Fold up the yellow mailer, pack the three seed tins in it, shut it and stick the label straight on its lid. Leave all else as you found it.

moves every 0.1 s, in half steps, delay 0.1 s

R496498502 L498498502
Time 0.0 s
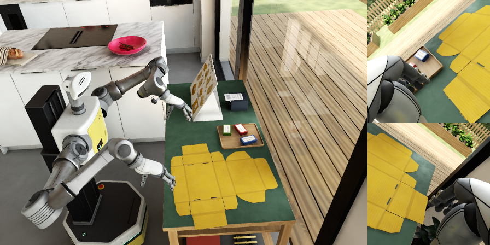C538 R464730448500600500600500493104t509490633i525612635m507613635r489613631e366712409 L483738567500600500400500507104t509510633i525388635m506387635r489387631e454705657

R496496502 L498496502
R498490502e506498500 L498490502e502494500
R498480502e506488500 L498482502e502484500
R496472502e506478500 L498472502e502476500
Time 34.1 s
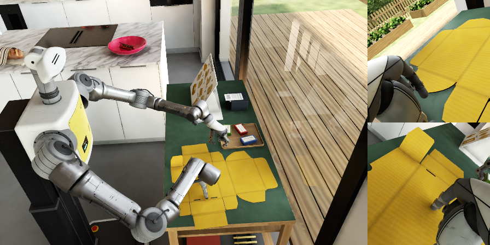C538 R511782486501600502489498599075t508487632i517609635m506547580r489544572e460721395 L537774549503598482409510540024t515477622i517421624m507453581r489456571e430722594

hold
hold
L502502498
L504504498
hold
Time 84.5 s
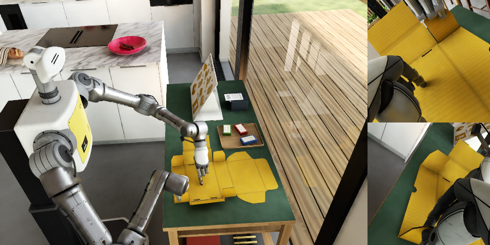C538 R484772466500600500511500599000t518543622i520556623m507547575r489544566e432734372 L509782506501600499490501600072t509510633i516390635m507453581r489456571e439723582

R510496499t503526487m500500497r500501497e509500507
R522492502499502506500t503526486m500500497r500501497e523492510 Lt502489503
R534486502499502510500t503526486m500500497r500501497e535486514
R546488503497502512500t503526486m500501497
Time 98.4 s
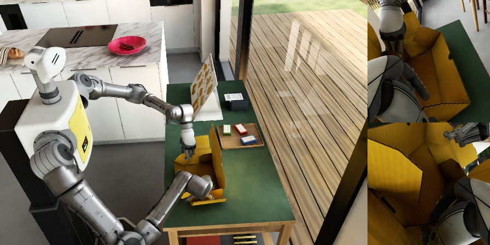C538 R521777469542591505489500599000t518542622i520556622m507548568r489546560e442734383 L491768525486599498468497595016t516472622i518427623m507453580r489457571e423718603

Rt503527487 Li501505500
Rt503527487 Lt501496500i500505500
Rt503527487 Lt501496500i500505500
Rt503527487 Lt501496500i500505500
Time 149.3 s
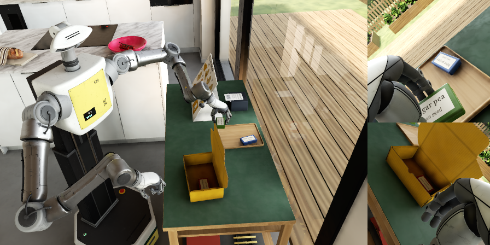C538 R457743447500600500586500551035t514525634i525576636m506576635r489543571e357720407 L541759581501600500400501507044t514480634i526420635m507420636r489453560e472686659

L410488440500494500500t503464489i498518496m499518494e509536479
L408488441501494502500t503463489e515540469
L410488440501496502500t503463489i498518496e515548462
L412488436501496502500t503464489e517558452
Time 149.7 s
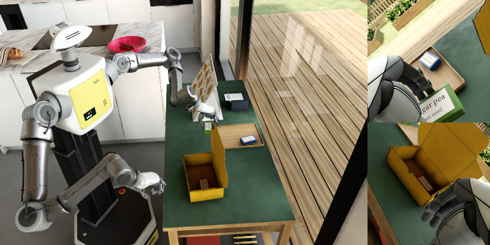C538 R457743447500600500586500551035t514525634i525576636m506576635r489543571e357720407 L522756569501600500400501502044t514480634i526420635m507420635r489453560e473693656

L422490429501494502500t503465490i498517497e524568432
L437492418501494502500t503466491i498516497m499517495e531572412
L466496405501494502500t503467491m499516495e539566392
L490498396501494502500t503469491i498515496m499515495e539556380
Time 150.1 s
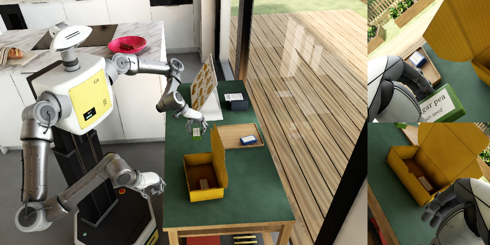C538 R457743447500600500586500551035t514525634i525576636m506576635r489543571e357720407 L506754554501600500400501498044t514480634i526420636m507420635r489453560e478707643

L505498392501492502500t502471493i498514497m499515496e537544377
L508496395500492500500t502471493m499514496e532532380
L509498397500494500500t503470492m499515496e525524384
L509496399499494498500t503470492e518518387
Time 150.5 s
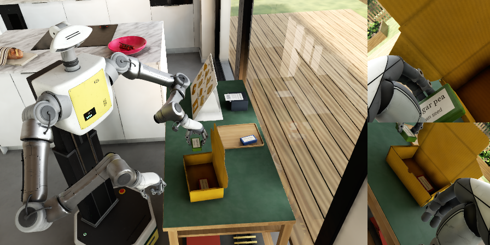C538 R457743447500600500586500551035t514525634i525576636m506576635r489543571e357720407 L507754532500600500400500492044t513480634i525420636m507420636r489453560e485716618

L508496407499494498500t503469492i499515497m500515495e514510397
L507498421499494498500t503468492m500516495e510504415
L504498454t503468491i499516496e504500450
Lt503469492
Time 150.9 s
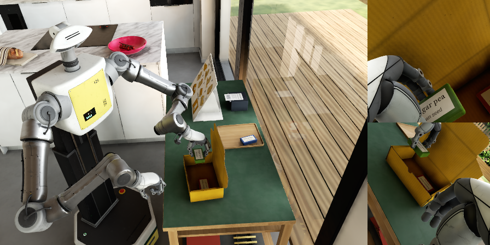C538 R457743447500600500586500551035t514525634i525576636m506576635r489543571e357720407 L509754512500600501401500487044t514480634i526420636m507420636r489453560e488719596

Lt503469492
Lt503469492i498515497
Lt503469492
Lt503469492
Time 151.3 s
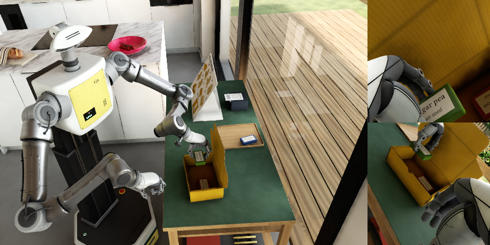C538 R457743447500600500586500551035t514525634i525576636m506576635r489543571e357720407 L509754510500600500401500487044t514480634i526420635m507420636r489453560e488719594

Lt503469492
L499500503t503469492
Lt503469492
L499498503t503469492
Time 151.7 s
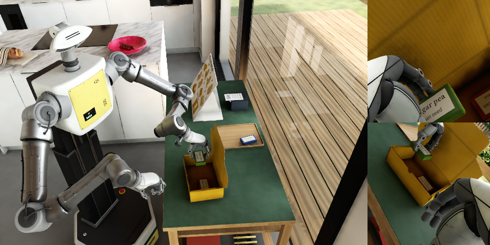C538 R457743447500600500586500551035t514525634i525576636m506576635r489543571e357720407 L509754510500600500401500487044t514480634i526420636m507420636r489453560e488719594

Lt503469492
Lt503469492
L501516502t503469492
L504550503t503469492
L504574503t503469492
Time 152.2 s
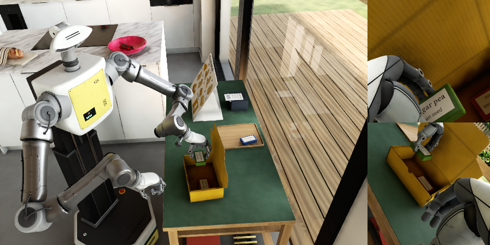C538 R457743447500600500586500551035t514525634i525576636m506576635r489543571e357720407 L509756510500600500401500487044t514480634i526420636m507420636r489453560e488719594

L504578503t503469492
L502568504t503469492e487518505
L502554504t503469492e491512505
L502540504t503469492e492510502
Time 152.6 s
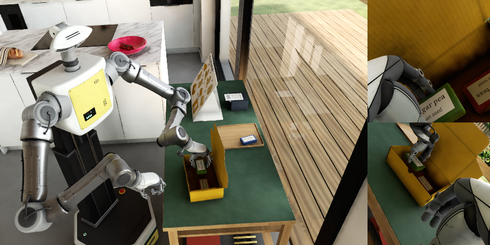C538 R457743447500600500586500551035t514525634i525576636m506576635r489543571e357720407 L510771510500600501401500487044t514480634i526420636m507420636r489453560e484725595

L498532501498500501500t503469492
L496520502t501484497i499508499m500508498
Lt500499500i500501500m500501500
L499500503t500501500i500499500m500499500
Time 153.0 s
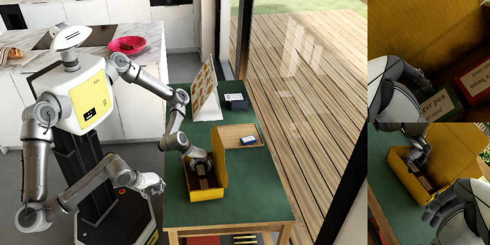C538 R457743447500600500586500551035t514525634i525576636m506576635r489543571e357720407 L511779510500600500401500487044t514480634i526420636m507420636r489453560e483727596

hold
Lt500499500i500499500m500499500
Lt500500499i500499500m500499500
Lt499504500i500495500m500495500
Lt499507500i500493500m500493500r500502505
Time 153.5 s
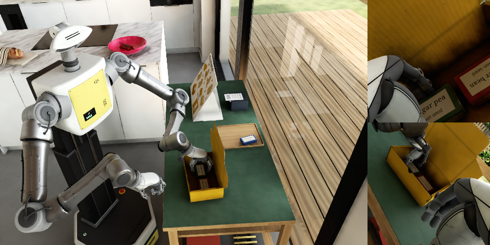C538 R457743447500600500586500551035t514525634i525576636m506576635r489543571e357720407 L511779510500600500401500487049t513483634i526418636m507418636r489453560e482727596

Lt499505500
Lt500501500r500501506
Li499499500r500501506
Lr500501505
